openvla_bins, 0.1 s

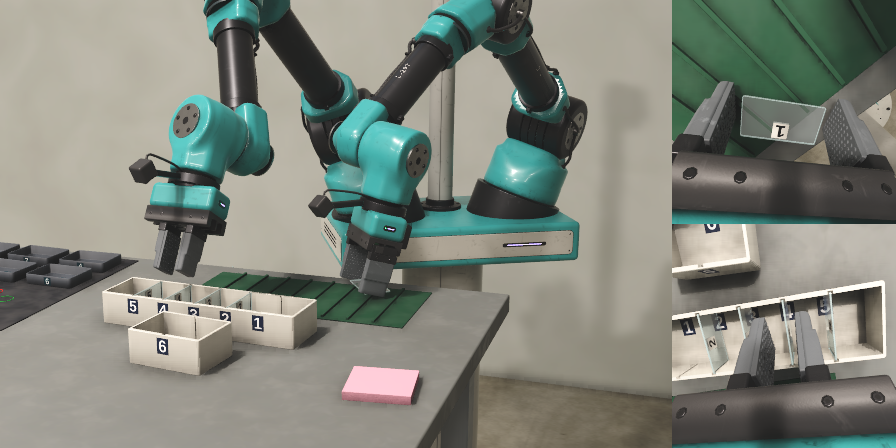R -211 53 1331, -19 95 -25, -93 -8 37, 22. L 40 80 1481, -25 96 13, -29 -20 93, 79. Camera 445, 0 -97 -24

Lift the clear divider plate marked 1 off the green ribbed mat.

128 128 128 128 128 128 59 128 128 128 128 128 128 173
